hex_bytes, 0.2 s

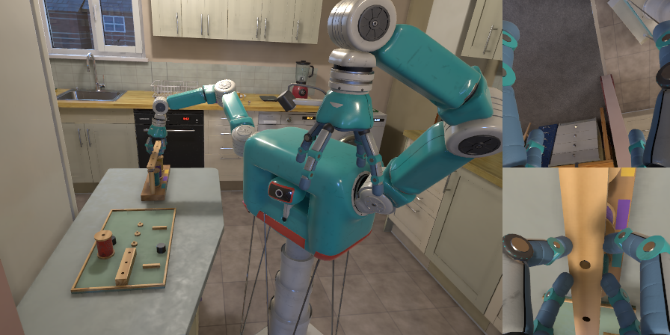R -412 534 1379, -16 99 -3, 79 11 -60, 38, tips 0 -25 121, 26 0 122, 0 27 123, -26 0 122. L 144 199 464, 0 100 0, -64 0 77, 126, tips 0 73 123, 73 0 123, 0 -73 123, -73 0 123. Base. Camera 703, 2 39 92, 100 -5 0

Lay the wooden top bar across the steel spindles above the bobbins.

801801825800800800D03800800800800800800800800800800800800800800800800800800000800800800800800800800800800800800800800800800
